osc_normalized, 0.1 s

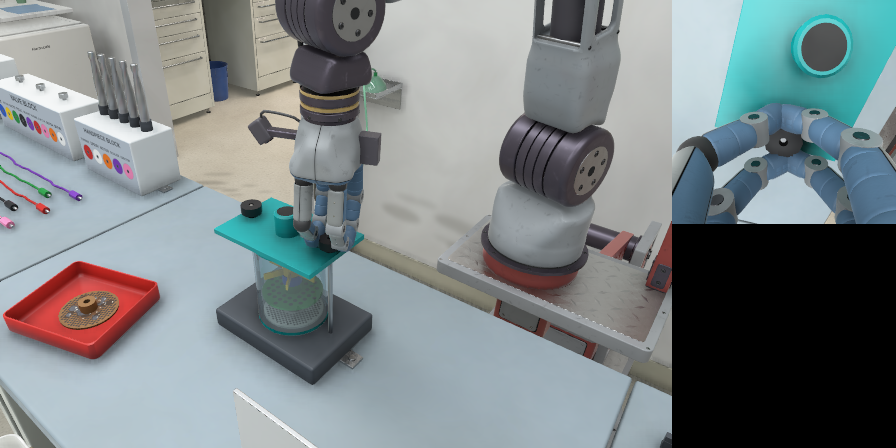R 703 -117 180, -1 -1 -100, -93 -38 1, 0, tips 20 -5 145, 18 1 144, -18 4 146, -18 -2 144. Base. Camera 1080 207 511, -65 -54 -53, -64 77 0

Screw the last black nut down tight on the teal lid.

[0.000, 0.000, 0.000, 0.004, -0.003, -0.194, 0.99, 0.000, -0.066, 0.025, 0.000, 0.093, 0.040, 0.000, 0.094, 0.041, 0.000, -0.091, 0.038, 0.000, 0.000, 0.000]
